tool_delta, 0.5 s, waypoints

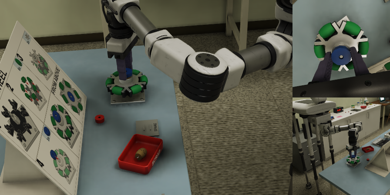R -105 729 1194, 0 100 0, -34 0 -94, 36. Base. Camera 810, -4 57 82, 100 6 0

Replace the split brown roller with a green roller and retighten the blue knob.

R499500500500500545515 B500500500
